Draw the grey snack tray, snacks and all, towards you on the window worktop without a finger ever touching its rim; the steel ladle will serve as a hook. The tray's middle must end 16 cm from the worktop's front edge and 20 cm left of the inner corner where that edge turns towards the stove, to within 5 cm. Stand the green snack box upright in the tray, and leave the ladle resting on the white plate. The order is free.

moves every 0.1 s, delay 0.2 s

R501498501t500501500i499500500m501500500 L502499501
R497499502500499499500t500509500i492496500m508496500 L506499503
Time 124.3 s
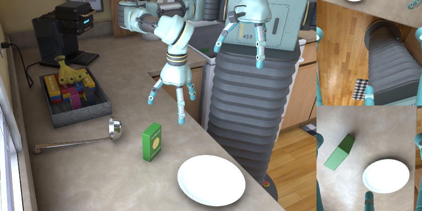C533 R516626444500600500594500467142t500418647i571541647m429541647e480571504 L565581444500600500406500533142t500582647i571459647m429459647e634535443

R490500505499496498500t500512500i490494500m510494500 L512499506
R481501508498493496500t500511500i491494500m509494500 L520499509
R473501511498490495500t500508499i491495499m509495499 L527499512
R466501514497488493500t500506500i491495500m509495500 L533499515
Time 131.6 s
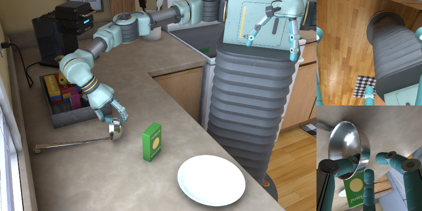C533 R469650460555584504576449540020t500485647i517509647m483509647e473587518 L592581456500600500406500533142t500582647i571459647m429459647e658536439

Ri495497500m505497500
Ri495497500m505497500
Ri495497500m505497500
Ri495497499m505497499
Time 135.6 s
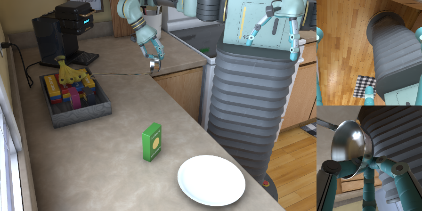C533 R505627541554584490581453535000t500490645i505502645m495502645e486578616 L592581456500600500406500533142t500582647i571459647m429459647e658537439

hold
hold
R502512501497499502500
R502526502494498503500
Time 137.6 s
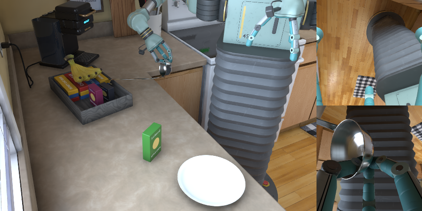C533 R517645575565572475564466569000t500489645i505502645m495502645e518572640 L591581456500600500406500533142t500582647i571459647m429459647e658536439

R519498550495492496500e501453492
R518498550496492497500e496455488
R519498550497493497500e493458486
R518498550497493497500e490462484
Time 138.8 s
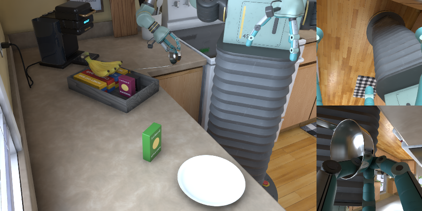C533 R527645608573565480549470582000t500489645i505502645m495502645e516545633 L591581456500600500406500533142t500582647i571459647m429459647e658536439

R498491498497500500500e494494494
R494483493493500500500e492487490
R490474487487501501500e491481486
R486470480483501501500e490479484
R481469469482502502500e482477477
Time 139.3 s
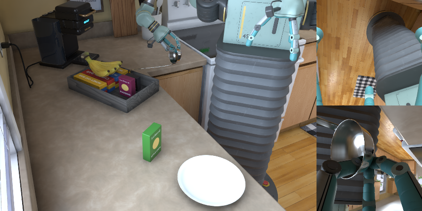C533 R526643607573564478549473583000t500490645i504503645m495502645e515542631 L592581456500600500406500533142t500582647i571459647m429459647e658536439

R475470457485502502500e478480475
R472474447491503501500e477485476
R471478441496504501500e479491480
R471482438500505500500
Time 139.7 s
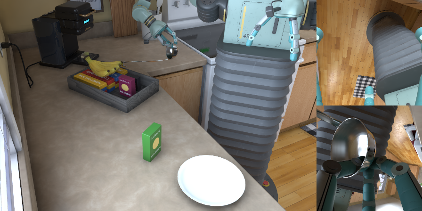C533 R520634597572561466551488585000t500490645i504503645m495502645e510535624 L592581456500600500406500533142t500582647i571459647m429459647e658536439

R472484437503506500500
R473485436505507500500
R473486436506508500500
R474487437506508500500
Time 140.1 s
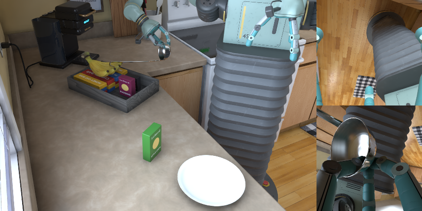C533 R511629578570561463555488583000t500490645i504503645m495502645e503534618 L592581456500600500406500533142t500582647i571459647m429459647e658536439

R476488440506507500500
R480490449506506500500
R485491460505505500500
R491494475
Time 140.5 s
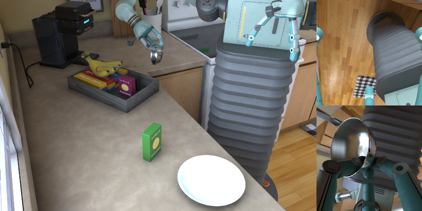C533 R502625558567564462561481577000t500490645i504503645m495502645e495534611 L592581456500600500406500533142t500582647i571459647m429459647e658536439

hold
hold
hold
hold
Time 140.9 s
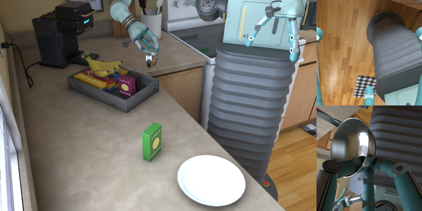C533 R499624550566565463563478574000t500490645i504503645m495502645e493534608 L591581456500600500406500533142t500582647i571459647m429459647e658536439

hold
hold
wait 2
R501499500
hold
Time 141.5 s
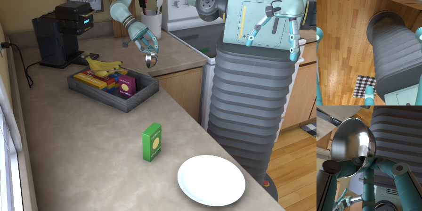C533 R499624549566565462563479574000t500490645i504503645m495502645e493534608 L592581456500600500406500533142t500582647i571459647m429459647e658536439

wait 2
R501498501
Re502510510
Re504518518
Re506526525
Re506530526
Re506532525
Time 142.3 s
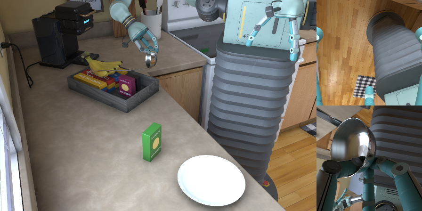C533 R499624549566565462563479574000t500490645i504503645m495502645e494538612 L592581456500600500406500533142t500582647i571459647m429459647e658536439

Re505533523
Re505534521
Re505536520
Re505538519
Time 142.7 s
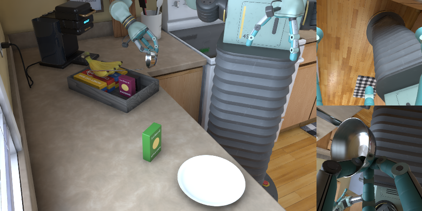C533 R499624550566565462563479574000t500490645i504503645m495502645e496548620 L592581456500600500406500533142t500582647i571459647m429459647e658536439

Re505538517
Re505538515
Re504538512
Re504541511
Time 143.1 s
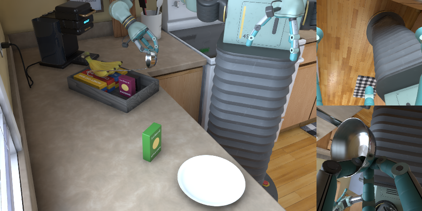C533 R499624549566565462563479574000t500490645i504503645m495502645e498559625 L592581456500600500406500533142t500582647i571459647m429459647e658536439

Re503541508
Re504542508
Re503541503
hold
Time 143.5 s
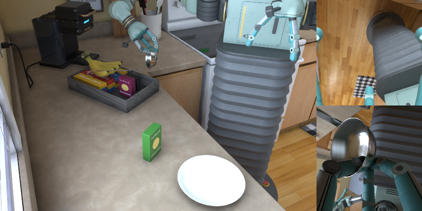C533 R499624549566565462563479574000t500490645i504503645m495502645e499572629 L592581456500600500406500533142t500582647i571459647m429459647e658536439

hold
hold
hold
hold
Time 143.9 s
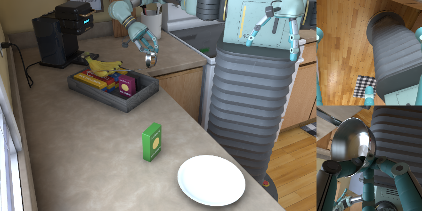C533 R499624549566565462563478574000t500490645i504503645m495502645e500579629 L592581456500600500406500533142t500582647i571459647m429459647e658536439

R505494486503504502500e493505494
R508489471507508503500e486505489
R513483452512513505500e474505478
R517480440516517505500e463502466
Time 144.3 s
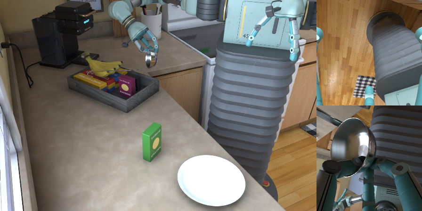C533 R499624548565566462565478573000t500490645i504503645m495502645e499580628 L592581456500600500406500533142t500582647i571459647m429459647e658536439

R522480433518519505500
R526481431520521504500
R529484434520522502500
R531486438521523501500
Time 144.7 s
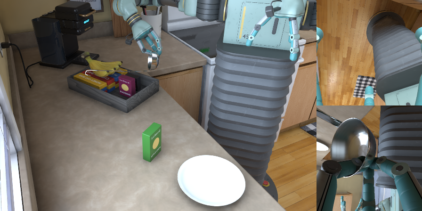C533 R503619530555575464577471557000t500490645i504503645m495502645e486579617 L592581456500600500406500533142t500582647i571459647m429459647e658536439

R532490442521523500500
R533492446521523499500
R534496450521523497500
R535498454521523496500
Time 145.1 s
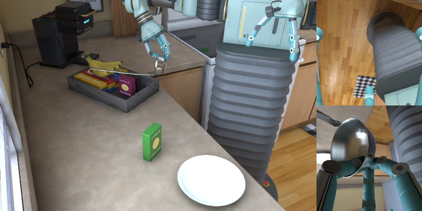C533 R512616511547584471587462530000t500490645i504503645m495502645e471576593 L591581456500600500406500533142t500582647i571459647m429459647e658536439

R536501459521523495500
R537504464520523494500
R539508471520523493500
R541512477520523492500e498501440
